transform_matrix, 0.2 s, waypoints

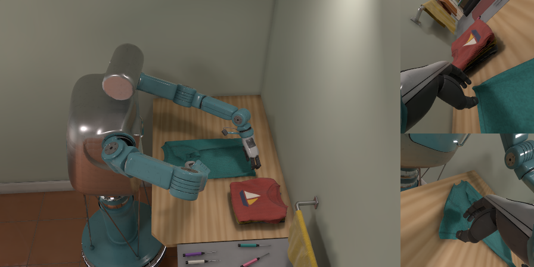R 352 -132 833, 0 4 -100, -3 100 4, 37, tips 15 21 125, 21 73 126, 4 73 126. L 635 -68 832, 12 4 -99, -30 95 0, 36, tips 15 -22 124, 21 -73 126, 4 -73 126. Base. Camera 221 -1229 2220, 11 70 -71, 99 -14 2
right matrix: -0.999 -0.032 -0.003 0.352 -0.032 0.999 0.043 -0.132 0.002 0.043 -0.999 0.833; gripper: 0.037; thumb: 0.015 0.021 0.125; index: 0.021 0.073 0.126; middle: 0.004 0.073 0.126
left matrix: -0.946 -0.300 0.123 0.635 -0.298 0.954 0.036 -0.068 -0.128 -0.002 -0.992 0.832; gripper: 0.036; thumb: 0.015 -0.022 0.124; index: 0.021 -0.073 0.126; middle: 0.004 -0.073 0.126
base: 0.000 0.000 0.000

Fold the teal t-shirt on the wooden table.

right matrix: -0.999 -0.032 0.002 0.351 -0.032 0.999 0.007 -0.147 -0.002 0.007 -1.000 0.825; middle: 0.004 0.072 0.126
left matrix: -0.946 -0.300 0.124 0.634 -0.301 0.954 0.009 -0.081 -0.121 -0.029 -0.992 0.824; gripper: 0.037; thumb: 0.016 -0.021 0.124
